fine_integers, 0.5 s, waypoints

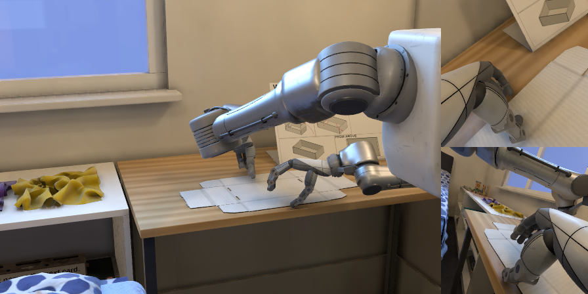R 516 163 794, 8 58 -81, 59 63 51, 58, tips 13 14 134, 25 89 135, 6 89 135, -11 89 131. L 772 153 767, -20 -16 -97, -94 32 14, 27, tips 15 -21 122, 17 -81 123, 7 -47 80, -11 -43 71. Base. Camera -709 713 1305, 92 -28 -27, -29 -96 -1
51649,16291,79445,-9264,-27249,-9208,5810,1268,1442,13371,2471,8862,13546,630,8883,13513,-1087,8924,13129,77225,15334,76657,16911,-23370,187,2660,1480,-2096,12241,1695,-8055,12278,668,-4696,8047,-1069,-4340,7133,0,0,0

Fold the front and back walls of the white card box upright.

52958,16373,79447,-9263,-27252,-9237,6065,1271,1165,13378,2477,8926,13541,629,8890,13509,-1091,8905,13128,75867,15415,76467,16828,-23362,95,2681,1479,-2127,12210,1658,-8075,12419,719,-4698,8020,-1091,-4332,7091,6,35,3
